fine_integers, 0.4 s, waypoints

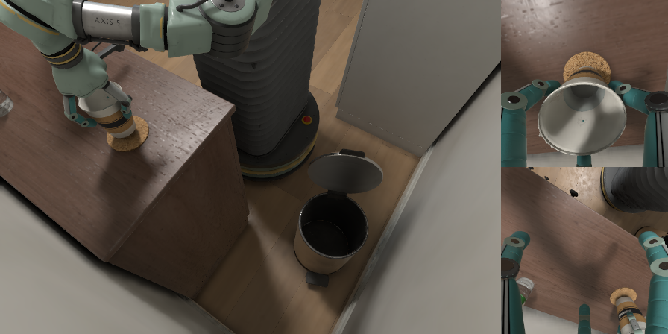R 449 -218 1028, 0 0 -100, 0 100 0, 142, tips 0 -82 147, 71 41 147, -71 41 147. L 591 30 959, -3 -3 -100, -33 94 -2, 67, tips 0 42 146, 36 -21 147, -35 -21 147. Camera 750 545 1480, -35 -31 -88, -56 82 -6
44860,-21850,102823,0,-31392,-10,14210,0,-8183,14668,7069,4080,14674,-7071,4081,14673,59123,3030,95851,5257,-30652,336,6735,0,4167,14630,3643,-2149,14686,-3517,-2120,14657

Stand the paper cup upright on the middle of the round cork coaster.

44869,-21748,102864,1,-31399,8,14210,0,-8180,14669,7068,4079,14675,-7068,4079,14675,59183,3024,94070,5256,-30648,364,5304,0,3439,14465,2700,-1606,14529,-2636,-1521,14456
